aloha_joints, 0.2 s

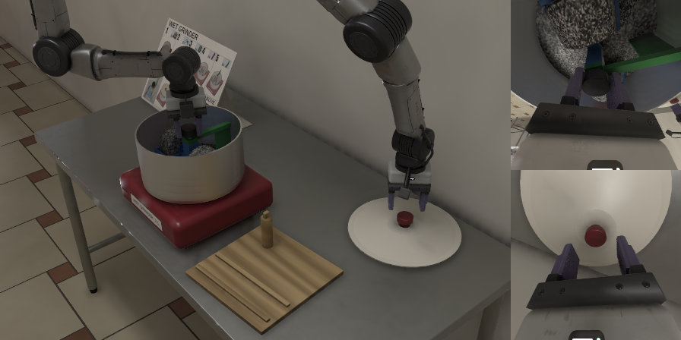R joints -2 57 -58 54 88 -25 -33, 168 -605 94, 0 -1 -100, -29 96 -1, 62. L joints 0 8 -82 102 1 -94 117, 83 -67 233, 0 0 -100, 57 -82 0, 39. Torso joints 652. Base. Camera -1054 -811 987, 75 37 -55, 42 -91 -4
[-0.006, 0.142, -1.439, 1.784, 0.017, -1.645, 2.044, 0.41, -0.030, 0.998, -1.017, 0.944, 1.531, -0.429, -0.576, 0.66, 0.652, 0.000, 0.000, 0.000]

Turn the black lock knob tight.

[0.134, 0.147, -1.585, 1.785, 0.134, -1.639, 1.696, 0.36, -0.029, 1.000, -1.017, 0.945, 1.531, -0.430, -0.575, 0.66, 0.651, 0.000, 0.000, 0.000]
